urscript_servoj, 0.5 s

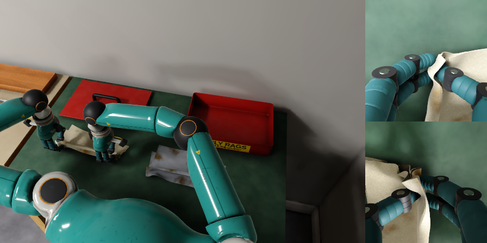R joints 142 -1 -85 65 -71 82 89, 352 261 27, 1 1 -100, -100 -9 -1, 0, tips 0 -13 143, 12 -2 145, -12 1 142. L joints 127 130 -98 128 -80 85 28, 333 459 27, 0 1 -100, 100 9 0, 0, tips 0 16 143, 12 3 145, -12 2 144. Torso joints 335. Base. Camera -141 -179 924, 62 21 -75, 33 -94 1
servoj([2.4838, -0.0221, -1.4847, 1.1355, -1.2339, 1.4228, 1.5595]) # right
rq_move(255) # right
set_thumb([0.000, -0.013, 0.143]) # right
set_index([0.012, -0.002, 0.145]) # right
set_middle([-0.012, 0.001, 0.142]) # right
servoj([2.2157, 2.2709, -1.7187, 2.2293, -1.3955, 1.4776, 0.4953]) # left
rq_move(255) # left
set_thumb([0.000, 0.016, 0.143]) # left
set_index([0.012, 0.003, 0.145]) # left
set_middle([-0.012, 0.002, 0.144]) # left
set_torso([0.335])
set_base([0.000, 0.000, 0.0000])

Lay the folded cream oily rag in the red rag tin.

servoj([2.5242, -0.0214, -1.4449, 1.0725, -1.1998, 1.4821, 1.5172]) # right
set_thumb([0.000, -0.009, 0.142]) # right
set_index([0.012, -0.008, 0.143]) # right
set_middle([-0.012, 0.004, 0.144]) # right
servoj([2.2334, 2.2496, -1.6338, 2.1961, -1.3382, 1.5630, 0.5021]) # left
rq_move(254) # left
set_thumb([0.000, 0.012, 0.142]) # left
set_index([0.012, 0.008, 0.143]) # left
set_middle([-0.012, 0.006, 0.143]) # left
